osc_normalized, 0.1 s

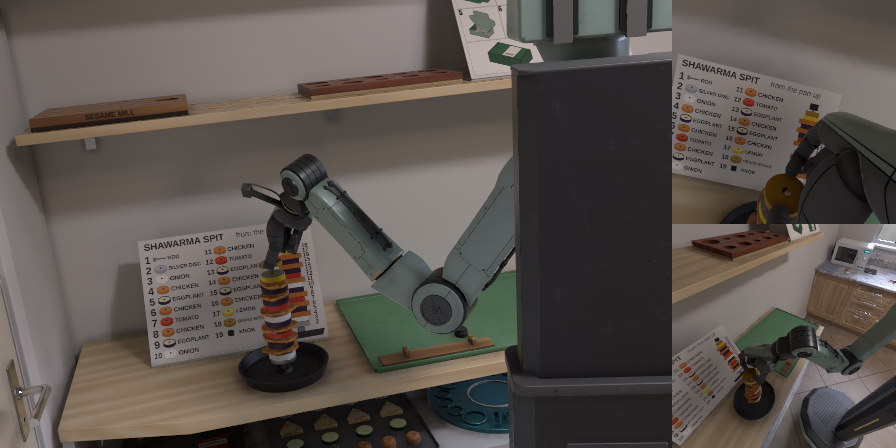R 359 568 1133, -4 36 -93, 100 9 0, 23, tips 23 28 129, 22 85 132, 8 55 75, -14 51 67. Base. Camera -1034 226 1617, 95 13 -28, 11 -99 -9

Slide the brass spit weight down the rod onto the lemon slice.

[0.006, 0.001, -0.004, 0.000, 0.000, 0.000, 0.86, 0.000, 0.000, 0.000, 0.000, 0.000, 0.000, 0.000, 0.000, 0.000, 0.000, 0.000, 0.000, 0.000, 0.000, 0.000]
